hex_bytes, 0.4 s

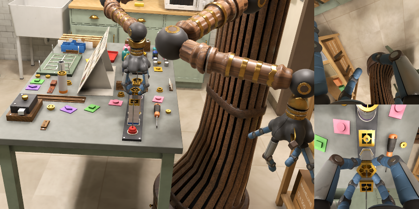R -56 727 1476, 0 100 1, 71 0 -70, 45, tips 0 -33 178, 32 0 178, 0 32 178, -33 -1 178. L 437 664 876, 0 100 0, -89 0 -45, 45, tips 0 33 179, 145 0 158, 0 -32 179, -146 0 158. Base. Camera 872, 3 48 88, 100 -6 0

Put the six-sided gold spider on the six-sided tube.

7FF7FC85F800800800D7D8008008007F37FB7F38008008007FE80F7F8800800800800800800C46800800800800800800800800800800800800800800800
